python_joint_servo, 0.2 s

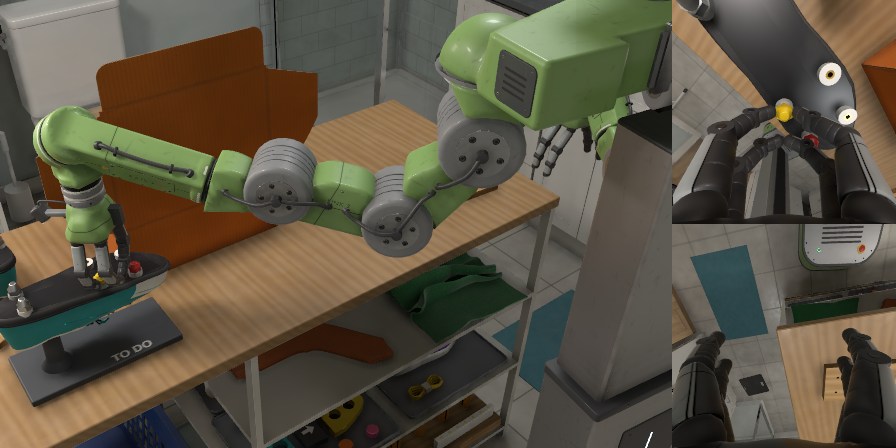R joints 24 -29 82 63 113 156 0, 416 -342 113, 0 0 -100, 0 100 0, 126, tips 18 -74 147, 18 74 147, -18 74 147, -18 -74 147. L joints 57 37 54 15 124 143 -147, 386 661 188, -4 -6 -100, 83 -56 0, 16, tips 19 16 147, 18 -16 147, -18 -7 144, -18 7 144. Torso joints 747. Base. Camera -613 790 982, 71 -38 -59, -47 -88 1
right.servo_j([0.411, -0.511, 1.439, 1.092, 1.974, 2.721, -0.008])
right.gripper.move(0.126)
right.move_thumb(0.018, -0.074, 0.147)
right.move_index(0.018, 0.074, 0.147)
right.move_middle(-0.018, 0.074, 0.147)
right.move_ring(-0.018, -0.074, 0.147)
left.servo_j([0.988, 0.644, 0.948, 0.266, 2.157, 2.497, -2.560])
left.gripper.move(0.016)
left.move_thumb(0.019, 0.016, 0.147)
left.move_index(0.018, -0.016, 0.147)
left.move_middle(-0.018, -0.007, 0.144)
left.move_ring(-0.018, 0.007, 0.144)
torso.move(0.747)
base.move(0.000, 0.000, 0.000)

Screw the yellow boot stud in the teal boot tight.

right.servo_j([0.412, -0.515, 1.455, 1.082, 1.968, 2.729, -0.016])
left.servo_j([0.988, 0.658, 0.931, 0.293, 2.132, 2.550, -2.388])
left.gripper.move(0.019)
left.move_thumb(0.019, 0.017, 0.147)
left.move_index(0.018, -0.018, 0.147)
left.move_middle(-0.018, -0.010, 0.144)
left.move_ring(-0.018, 0.010, 0.144)
torso.move(0.744)
